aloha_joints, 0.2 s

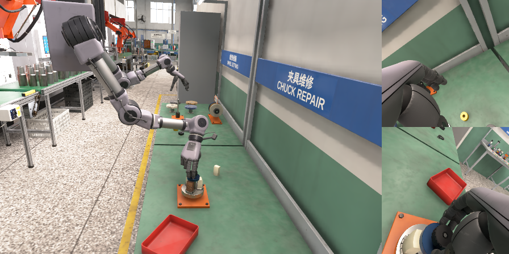R joints 22 -4 57 -33 -102 128, 456 -328 127, 1 0 -100, -58 -82 -1, 39, tips 15 20 124, 23 74 125, 5 74 126, -11 40 66, -27 38 59. L joints 26 26 93 25 -81 1, 592 425 351, 0 0 -100, -100 0 0, 96, tips 15 12 123, 26 -105 124, 5 -106 125, -16 -106 122, -40 -102 103. Torso joints 686. Base. Camera 124 -1228 685, 31 89 -34, 95 -31 4
[0.447, 0.446, 1.626, 0.439, -1.420, 0.024, 1.00, 0.015, 0.012, 0.123, 0.026, -0.105, 0.124, 0.005, -0.106, 0.125, -0.016, -0.106, 0.122, -0.040, -0.102, 0.103, 0.386, -0.078, 0.991, -0.577, -1.776, 2.230, 0.41, 0.015, 0.020, 0.124, 0.023, 0.074, 0.125, 0.005, 0.074, 0.126, -0.011, 0.040, 0.066, -0.027, 0.038, 0.059, 0.686, 0.000, 0.000, 0.000]

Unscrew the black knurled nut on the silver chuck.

[0.446, 0.447, 1.627, 0.441, -1.422, 0.025, 1.00, 0.015, 0.012, 0.123, 0.026, -0.105, 0.124, 0.005, -0.106, 0.125, -0.016, -0.106, 0.122, -0.040, -0.102, 0.103, 0.537, -0.028, 0.797, -0.315, -1.915, 2.664, 0.34, 0.015, 0.022, 0.124, 0.023, 0.072, 0.125, 0.005, 0.071, 0.126, -0.011, 0.040, 0.066, -0.027, 0.038, 0.059, 0.686, 0.000, 0.000, 0.000]
